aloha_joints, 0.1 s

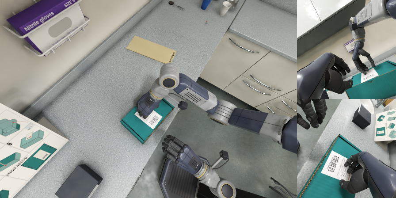R joints 30 43 -31 80 41 -101 -55, 530 -234 99, -4 -24 -97, 43 87 -24, 33, tips 15 27 125, 22 82 127, 4 67 125, -12 68 122, -27 70 109. L joints -26 -1 -40 96 -90 -49 92, 407 -131 135, 77 -32 -56, -57 8 -82, 19, tips 15 -30 125, 21 -64 125, 4 -64 126, -13 -64 122, -28 -66 109. Torso joints 669. Base. Camera 499 -27 694, 9 -39 -91, -93 -37 6
[-0.460, -0.015, -0.701, 1.673, -1.568, -0.853, 1.610, 0.20, 0.015, -0.030, 0.125, 0.021, -0.064, 0.125, 0.004, -0.064, 0.126, -0.013, -0.064, 0.122, -0.028, -0.066, 0.109, 0.524, 0.752, -0.535, 1.388, 0.724, -1.756, -0.968, 0.34, 0.015, 0.027, 0.125, 0.022, 0.082, 0.127, 0.004, 0.067, 0.125, -0.012, 0.068, 0.122, -0.027, 0.070, 0.109, 0.669, 0.000, 0.000, 0.000]

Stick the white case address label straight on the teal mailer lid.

[-0.457, -0.033, -0.696, 1.694, -1.573, -0.844, 1.601, 0.20, 0.015, -0.030, 0.125, 0.021, -0.064, 0.125, 0.004, -0.064, 0.126, -0.012, -0.064, 0.121, -0.028, -0.065, 0.109, 0.534, 0.714, -0.544, 1.415, 0.709, -1.750, -0.969, 0.29, 0.015, 0.027, 0.125, 0.021, 0.069, 0.126, 0.004, 0.067, 0.125, -0.012, 0.068, 0.122, -0.027, 0.070, 0.109, 0.669, 0.000, 0.000, 0.000]
